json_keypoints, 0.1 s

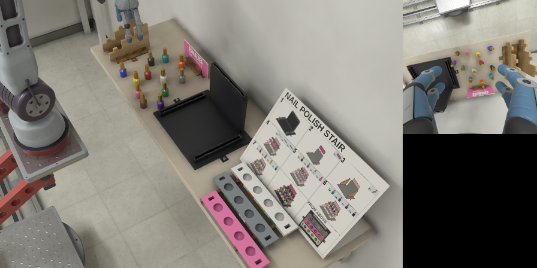R 650 88 308, 0 0 -100, 20 98 0, 104, tips 18 -60 147, 18 60 147, -18 60 147, -18 -60 147. Base. Camera 186 -1072 1215, 35 54 -77, 84 -54 1
{"arm": {"points": [650.5, 87.8, 428.3, 637.7, 26.7, 308.4, 662.1, 148.6, 308.2], "thumb": [18.4, -60.1, 146.9], "index": [18.4, 60.1, 147.1], "middle": [-18.4, 60.1, 147.1], "ring": [-18.4, -60.1, 147.1]}, "base": [0.0, 0.0, 0.000]}

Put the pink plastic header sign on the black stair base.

{"arm": {"points": [683.3, 94.3, 406.4, 662.8, 43.2, 286.5, 702.8, 145.3, 286.3], "thumb": [18.4, -54.8, 147.0], "index": [18.4, 49.0, 147.1], "middle": [-18.4, 49.0, 147.1], "ring": [-18.4, -49.0, 147.1]}, "base": [0.0, 0.2, 0.000]}
